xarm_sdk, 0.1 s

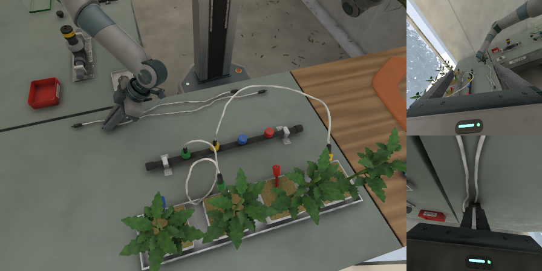R 547 -646 17, -4 -70 -71, 100 -5 0, 10. L 563 40 355, 6 -98 -19, -95 0 -31, 128. Camera 1051 -489 676, -47 17 -87, 33 94 1
right.set_servo_cartesian([547.2, -646.0, 17.0, -179.8, 44.9, 87.4])
right.set_gripper_position(66)
left.set_servo_cartesian([563.3, 39.7, 355.4, -121.8, -68.8, -146.4])
left.set_gripper_position(850)

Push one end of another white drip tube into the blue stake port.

right.set_servo_cartesian([547.4, -646.4, 27.6, -180.5, 43.3, 86.9])
right.set_gripper_position(1)
left.set_servo_cartesian([563.4, 39.6, 355.4, -121.6, -68.8, -146.6])
